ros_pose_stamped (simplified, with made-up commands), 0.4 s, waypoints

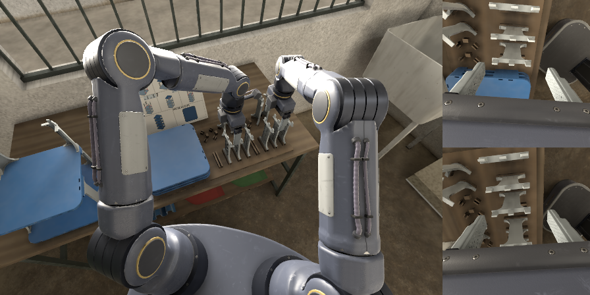R 616 -64 208, -1 0 -100, -83 -56 1, 94. L 514 87 210, -1 0 -100, -83 -55 0, 94. Base. Camera 44 16 834, 53 12 -84, 22 -98 0
right_pose: {position: {x: 0.6155, y: -0.0637, z: 0.2079}, orientation: {x: 0.882, y: -0.472, z: -0.003, w: 0.002}}
right_gripper: {position: 0.0937}
left_pose: {position: {x: 0.5144, y: 0.0871, z: 0.2104}, orientation: {x: 0.881, y: -0.473, z: -0.004, w: 0.001}}
left_gripper: {position: 0.0937}
base: {forward: 0.0000, left: 0.0000, turn_left: 0.000}

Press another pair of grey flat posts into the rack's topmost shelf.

right_pose: {position: {x: 0.6182, y: -0.0625, z: 0.1974}, orientation: {x: 0.882, y: -0.472, z: -0.001, w: 0.000}}
left_pose: {position: {x: 0.5164, y: 0.0886, z: 0.1998}, orientation: {x: 0.881, y: -0.472, z: -0.002, w: 0.000}}
base: {forward: 0.0000, left: -0.0001, turn_left: -0.001}
